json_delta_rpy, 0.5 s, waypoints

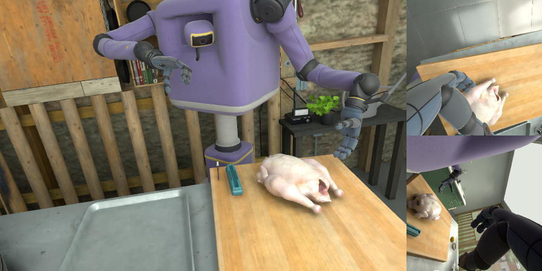R 369 88 1269, 46 50 -73, -31 86 40, 55, tips 17 5 105, 26 76 106, 7 76 106. L 173 533 1075, 93 -28 -21, 21 -6 98, 83, tips 17 11 104, 26 -92 106, 7 -92 106. Camera 967 707 1448, -69 -61 -39, -62 77 -11

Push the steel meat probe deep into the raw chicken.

{"right": {"position": {"x": -0.3, "y": -0.6, "z": 17.6}, "grip": 0.66, "thumb": {"thumb_x": 0.2, "thumb_y": 0.4, "thumb_z": -0.3}, "index": {"index_x": 0.0, "index_y": 0.4, "index_z": -0.3}, "middle": {"middle_x": 0.0, "middle_y": 0.6, "middle_z": 0.2}}, "left": {"position": {"x": 0.4, "y": 0.0, "z": 0.7}, "rotation": {"roll": 0.0, "pitch": 0.1, "yaw": 0.1}, "thumb": {"thumb_x": 0.2, "thumb_y": -0.1, "thumb_z": 0.3}, "index": {"index_x": 0.0, "index_y": 0.3, "index_z": -0.8}, "middle": {"middle_x": 0.0, "middle_y": 0.3, "middle_z": -0.8}}}
